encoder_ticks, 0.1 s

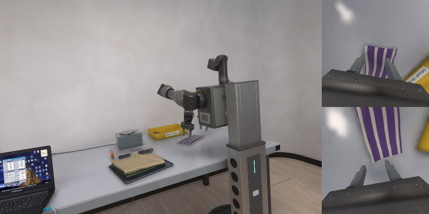R joints 101 17 -120 109 -55 -10 66, 515 -110 79, 19 11 -97, 90 38 22, 54. L joints 104 8 -124 128 -65 -16 139, 412 135 79, 20 8 -98, 90 38 21, 57. Torso joints 711. Base. Camera -1008 878 545, 93 -35 -12, -36 -93 -11
3196,2239,678,3286,1427,1939,2799,54,3230,2136,640,3509,1304,1864,3631,57,711,0,0,2048

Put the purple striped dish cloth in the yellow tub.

3198,2237,696,3286,1399,1982,2894,56,3233,2217,652,3451,1346,1924,3403,97,711,0,0,2048
